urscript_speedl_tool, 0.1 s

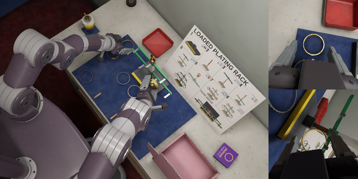R 86 1295 483, 25 42 87, -38 -79 48, 80. L -43 1331 710, 49 78 38, 62 0 -79, 80. Base. Camera 1387, 1 94 34, 100 -1 0

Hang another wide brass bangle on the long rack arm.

speedl(in_tool([0.091, -0.001, -0.098, 0.00, 0.00, 0.00]), a=5) # right
rq_move(37) # right
speedl(in_tool([0.053, 0.012, 0.072, 0.00, 0.08, 0.00]), a=5) # left
rq_move(46) # left
set_base([0.000, 0.000, 0.00])
